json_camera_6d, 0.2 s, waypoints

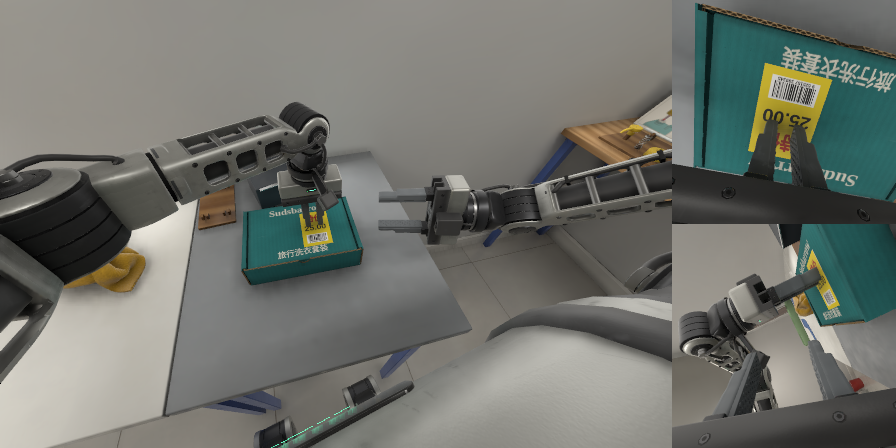R 86 -21 424, -99 0 17, 10 78 61, 49. L -48 -10 526, 0 63 77, -98 16 -13, 15. Base. Head -23 50. Camera 1275, 0 -64 -77
{"right": {"position": [0.086, -0.021, 0.424], "rotation": [0.132, -0.622, 0.772, 0.100, 0.783, 0.614], "gripper": 0.049}, "left": {"position": [-0.048, -0.010, 0.526], "rotation": [0.211, 0.756, -0.619, -0.977, 0.164, -0.134], "gripper": 0.015}, "base": [0.000, 0.000, 0.000], "head": [-0.395, 0.880]}

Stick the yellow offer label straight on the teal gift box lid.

{"right": {"position": [0.094, -0.028, 0.417], "rotation": [0.132, -0.621, 0.773, 0.093, 0.784, 0.614], "gripper": 0.049}, "left": {"position": [-0.047, -0.010, 0.523], "rotation": [0.211, 0.753, -0.623, -0.977, 0.164, -0.133], "gripper": 0.015}, "base": [0.000, 0.000, 0.000], "head": [-0.395, 0.880]}
